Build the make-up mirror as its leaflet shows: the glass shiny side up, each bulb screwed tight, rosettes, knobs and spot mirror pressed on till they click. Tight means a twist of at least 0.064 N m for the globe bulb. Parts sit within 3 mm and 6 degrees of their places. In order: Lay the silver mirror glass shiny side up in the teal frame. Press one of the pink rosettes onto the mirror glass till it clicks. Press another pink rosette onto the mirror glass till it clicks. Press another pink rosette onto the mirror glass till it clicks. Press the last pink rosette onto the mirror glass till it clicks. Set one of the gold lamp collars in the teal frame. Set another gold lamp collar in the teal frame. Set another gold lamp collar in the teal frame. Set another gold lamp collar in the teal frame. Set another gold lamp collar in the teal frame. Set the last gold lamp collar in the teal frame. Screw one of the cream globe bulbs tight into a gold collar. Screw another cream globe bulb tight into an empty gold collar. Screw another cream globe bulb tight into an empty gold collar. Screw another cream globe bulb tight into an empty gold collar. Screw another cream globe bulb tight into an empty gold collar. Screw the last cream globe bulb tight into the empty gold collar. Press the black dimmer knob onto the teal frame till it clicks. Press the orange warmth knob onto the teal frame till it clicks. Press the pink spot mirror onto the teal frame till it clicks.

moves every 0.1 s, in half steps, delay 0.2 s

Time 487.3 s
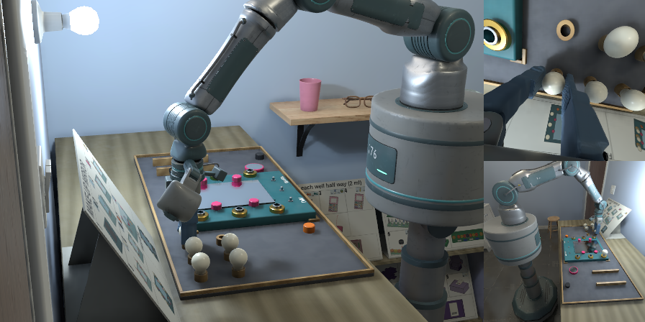C520 R473660562500600500519500402033e534530597

R501448514500492500500
R504436529500478500500
R508444556500458500500
R513458581500440500500
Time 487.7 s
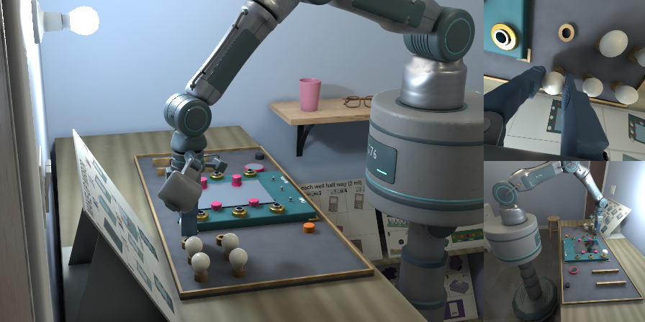C520 R473653563500600500522500402033e535524598

R515472598501426498500
R517480605503418500500
R517486608503416500500
R516488609503416500500
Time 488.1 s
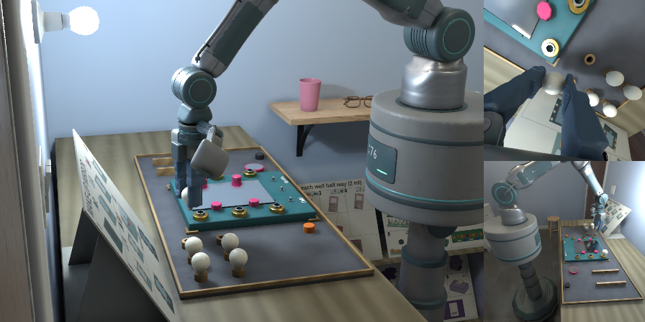C520 R475644579499600499560500420033e537512607

R516490609501416498500
R516494609501416498500
R516498609503416500500
R517500608504414501500
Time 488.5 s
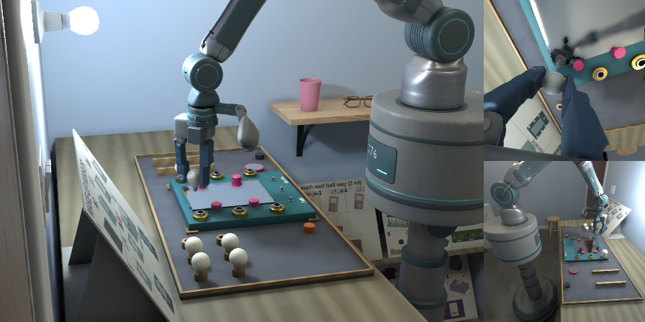C520 R479642602500600499596500473033e537504620

R516502606503414500500
R517506608503416500500
R517510608503416500500
R517512605503416500500
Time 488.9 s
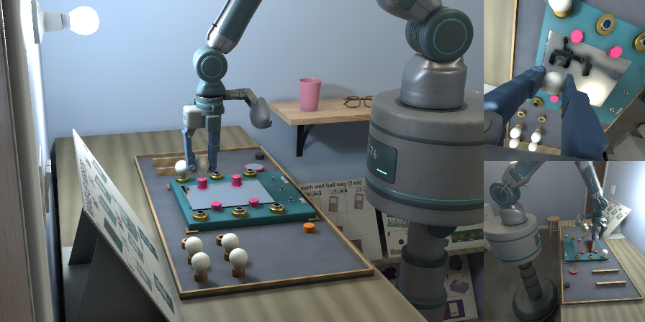C520 R482642625500600499593501536033e537500634

R515516598503422500500
R512518585504434501500
R511514559504454501500
R507508532502472501500
